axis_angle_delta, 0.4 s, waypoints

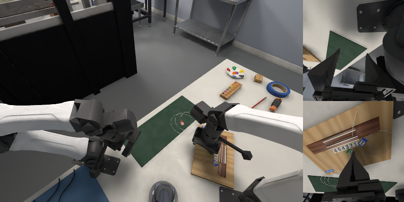R 208 -166 29, -2 0 -100, -97 23 2, 0. L 110 194 79, 32 -16 -93, 30 95 -6, 75. Camera -85 20 642, 63 16 -76, 25 -97 0

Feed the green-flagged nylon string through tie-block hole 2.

right position: -0.3 -1.1 -0.1; rotation: 0.08 -0.17 0.98 5.5
left position: 0.0 0.0 0.0
